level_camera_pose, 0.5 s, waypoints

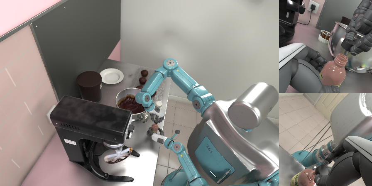R 187 932 681, 0 100 0, 97 0 -22, 11, tips 15 29 124, 15 66 125, 6 45 63. L 188 1020 671, -9 42 90, 100 1 10, 40, tips 16 -19 124, 22 -74 125, 4 -74 125. Camera 1076, 6 71 70, 100 -8 0
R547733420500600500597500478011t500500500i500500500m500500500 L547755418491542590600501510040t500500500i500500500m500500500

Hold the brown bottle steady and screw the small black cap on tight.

R547736420500600500597500478000t500507498i501493498m500500501 L547755418491543590600500510026t502467490i499522494m500512497
